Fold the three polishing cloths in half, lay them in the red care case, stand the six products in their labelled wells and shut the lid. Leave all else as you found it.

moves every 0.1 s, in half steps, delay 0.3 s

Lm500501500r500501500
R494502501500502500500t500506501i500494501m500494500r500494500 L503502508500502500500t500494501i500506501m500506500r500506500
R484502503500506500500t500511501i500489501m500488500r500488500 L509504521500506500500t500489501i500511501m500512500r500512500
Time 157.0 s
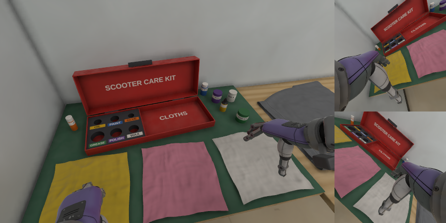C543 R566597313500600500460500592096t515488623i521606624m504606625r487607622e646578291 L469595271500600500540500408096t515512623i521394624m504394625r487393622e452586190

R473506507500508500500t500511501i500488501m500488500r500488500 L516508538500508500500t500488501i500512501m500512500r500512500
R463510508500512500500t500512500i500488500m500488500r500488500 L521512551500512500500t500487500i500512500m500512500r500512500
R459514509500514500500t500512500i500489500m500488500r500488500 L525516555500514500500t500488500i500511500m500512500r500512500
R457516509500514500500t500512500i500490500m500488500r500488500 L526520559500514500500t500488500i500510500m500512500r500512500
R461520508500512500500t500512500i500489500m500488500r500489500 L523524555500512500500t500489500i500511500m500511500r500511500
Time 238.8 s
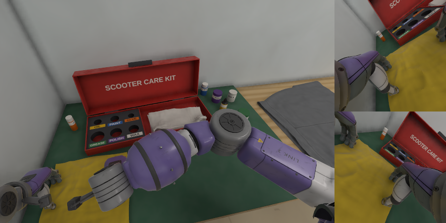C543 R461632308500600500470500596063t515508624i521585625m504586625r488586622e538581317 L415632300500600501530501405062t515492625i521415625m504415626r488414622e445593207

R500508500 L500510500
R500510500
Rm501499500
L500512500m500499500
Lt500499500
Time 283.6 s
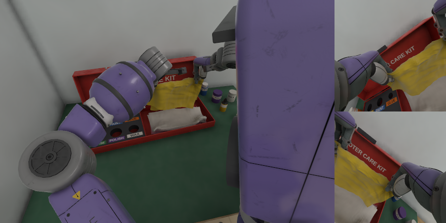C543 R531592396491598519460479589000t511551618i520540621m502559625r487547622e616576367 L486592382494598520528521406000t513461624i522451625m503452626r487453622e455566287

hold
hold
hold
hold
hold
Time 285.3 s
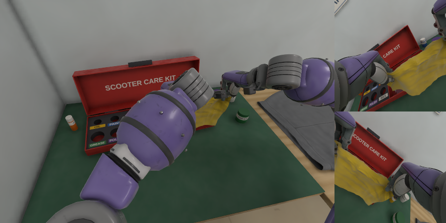C543 R553592366491598519460479589000t511551618i520540621m502559625r487547622e636576340 L508592352494598520528521406000t513461624i522451625m503452626r487453622e475566259

R497504505
hold
hold
hold
hold
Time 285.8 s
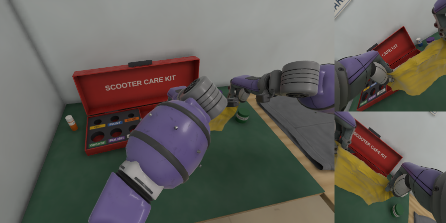C543 R556592361491598519460479589000t511551618i520540621m502559625r487547622e642576332 L511592348494598520528521406000t513461624i522451625m503452626r487453622e481566252

hold
hold
hold
hold
hold
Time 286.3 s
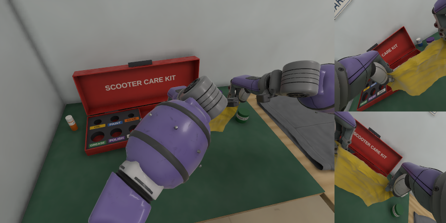C543 R557592361491598519460479589000t511551618i520540621m502559625r487547622e642576333 L512592347494598520528521406000t513461624i522451625m503452626r487453622e481566252

R495500493 L495500493
R489500484498500498500 L487500484498500500500
R481500473498502498500 L480500475496502499500
R478500465496502499500 L479500469496502499500
R478500463495502497500 L476502465496502499500
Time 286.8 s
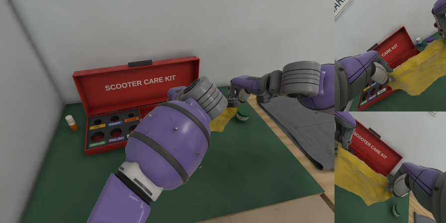C543 R556592360491598519460479589000t511551618i520540621m502559625r487547622e642576333 L511592347494598520528521406000t513461624i522451625m503452626r487453622e481566252

R478500463495502497500 L478502465496502499500
R478502463495502497500 L478500465494502499500
R480504463496502499500 L478500467494502499500
R482502462496502499500 L480502467494502499500
R481502461493504497500 L480504465494502499500e483498470
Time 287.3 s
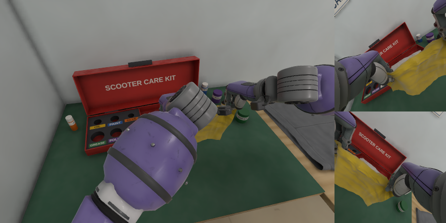C543 R550592351494599516462483591000t511551618i520540621m502559625r487547622e635573335 L505593338496599517527517405000t513461624i522451625m503452626r487453622e475567245

R483504460493504497500 L482502466494504499500e485496470
R483506460493504497500 L482502466494504499500
R486506462493502497500e472486501 L484508466494504499500
R486506462496502499500 L486508466494504499500
R489512459496504499500 L486512466493504497500
